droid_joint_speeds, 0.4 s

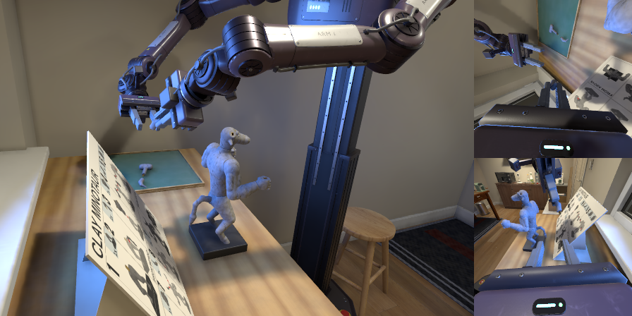R joints 31 69 -70 76 -9 54 37, 496 -299 237, 39 87 -31, 92 -38 10, 37. L joints 56 0 -56 47 -62 3 95, 555 -176 287, -5 -80 -60, 30 56 -77, 11. Torso joints 945. Base. Camera 1006 368 474, -76 -55 -36, -61 79 8

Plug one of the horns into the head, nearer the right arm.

[-0.38, 0.10, -0.01, -0.05, 0.36, -0.32, 0.30, 0.66, 0.10, 0.11, -0.14, 0.08, 0.06, 0.14, -0.55, 1.00, -0.001, 0.000, 0.000, 0.000]
